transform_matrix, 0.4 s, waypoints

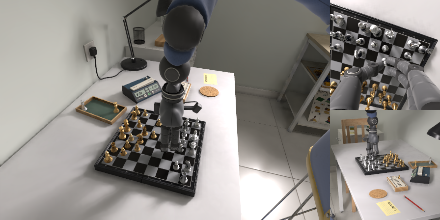R 568 -74 63, 0 0 -100, -34 94 0, 9, tips 0 -15 177, 15 13 179, -15 19 178. Camera 442 338 532, 26 -74 -62, -93 -36 4
matrix: -0.941 -0.338 -0.001 0.568 -0.338 0.941 -0.002 -0.074 0.002 -0.002 -1.000 0.063; gripper: 0.009; thumb: 0.000 -0.015 0.177; index: 0.015 0.013 0.179; middle: -0.015 0.019 0.178

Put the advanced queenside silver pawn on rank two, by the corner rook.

matrix: -0.938 -0.345 -0.001 0.541 -0.345 0.938 0.000 -0.009 0.001 0.000 -1.000 0.086; gripper: 0.005; thumb: 0.000 -0.012 0.177; index: 0.015 0.012 0.178
